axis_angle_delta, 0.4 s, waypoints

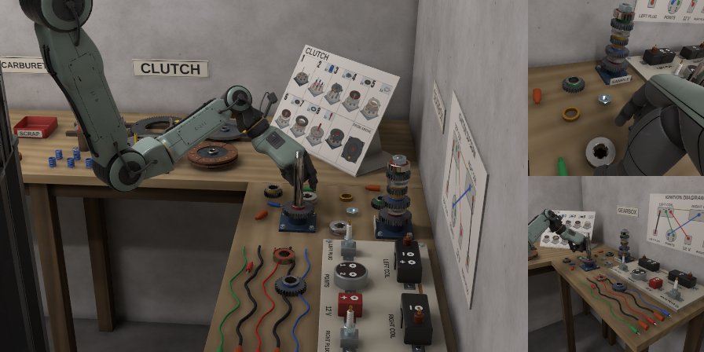R 613 186 952, 35 23 -91, 54 -84 0, 42, tips 20 14 149, 20 98 150, 8 52 90, -14 48 80. Base. Camera 312 -1552 1786, 11 90 -42, 99 -12 -1

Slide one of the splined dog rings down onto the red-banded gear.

position: 0.3 -0.3 -2.5; rotation: 0.02 -0.04 -1.00 1.3; gripper: 4.2; thumb: 0.0 0.0 0.0; index: 0.0 0.0 0.0; middle: 0.0 0.0 0.0; ring: 0.0 0.0 -0.1
base: 0.0 0.0 0.0
